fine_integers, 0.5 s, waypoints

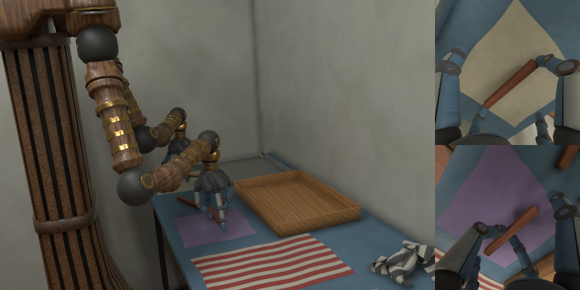R 416 -166 44, 0 0 -100, 100 1 0, 13, tips 0 -16 178, 115 0 177, 0 17 178, -116 0 177. L 395 378 43, 0 0 -100, 0 -100 0, 155, tips 0 90 179, 116 0 177, 0 -84 179, -120 0 176. Base. Camera 98 -1669 725, 22 94 -26, 97 -25 -8
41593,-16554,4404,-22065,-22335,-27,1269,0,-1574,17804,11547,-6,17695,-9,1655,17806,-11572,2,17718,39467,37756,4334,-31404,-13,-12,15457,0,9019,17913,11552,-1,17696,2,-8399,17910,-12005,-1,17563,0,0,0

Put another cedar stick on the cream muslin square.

41755,-16622,4287,-22055,-22334,-43,15,0,-668,17277,11540,-6,17701,-6,265,16983,-11561,2,17725,39491,37771,4280,-31400,-14,-12,13968,0,7756,17999,11514,-1,17713,1,-6646,17917,-11969,-1,17582,1,0,0
